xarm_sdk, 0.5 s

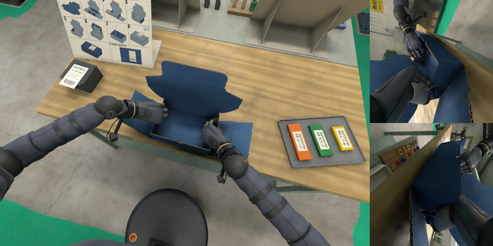R 530 -102 876, 80 -11 -59, 13 99 0, 0, tips 16 33 123, 21 47 123, 4 50 124, -12 51 122, -28 50 109. L 515 126 901, 56 -3 -83, 5 100 0, 0, tips 16 -40 124, 21 -53 125, 4 -53 125, -12 -52 121, -28 -50 109. Base. Camera 254 -60 1527, 37 11 -92, 28 -96 -1
right.set_servo_cartesian([529.9, -101.5, 875.5, -179.7, 53.8, 172.5])
right.set_gripper_position(1)
right.move_thumb(15.5, 33.1, 122.9)
right.move_index(21.0, 46.8, 122.8)
right.move_middle(3.7, 49.7, 124.4)
right.move_ring(-12.4, 51.1, 122.0)
right.move_little(-27.6, 50.3, 109.2)
left.set_servo_cartesian([514.7, 125.7, 901.4, 180.0, 34.4, 177.0])
left.set_gripper_position(0)
left.move_thumb(15.5, -39.7, 124.0)
left.move_index(21.5, -52.7, 125.1)
left.move_middle(3.9, -52.7, 125.2)
left.move_ring(-12.1, -51.9, 121.5)
left.move_little(-28.0, -50.3, 109.2)
base.move(0.0, 0.0, 0.0)

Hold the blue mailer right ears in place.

right.set_servo_cartesian([529.7, -95.3, 869.6, -179.7, 52.7, 172.2])
right.set_gripper_position(0)
right.move_thumb(16.5, 46.7, 118.8)
right.move_index(20.0, 41.9, 121.6)
right.move_middle(4.7, 43.9, 122.3)
right.move_ring(-12.4, 48.1, 121.0)
right.move_little(-26.7, 49.4, 109.2)
left.set_servo_cartesian([515.4, 125.6, 915.5, 180.0, 34.4, 177.2])
left.set_gripper_position(83)
left.move_thumb(15.7, -32.3, 124.4)
left.move_index(21.4, -59.8, 125.2)
left.move_middle(3.8, -60.6, 125.4)
left.move_ring(-12.3, -58.4, 121.2)
left.move_little(-28.4, -58.7, 109.2)
base.move(-0.1, 0.0, 0.0)
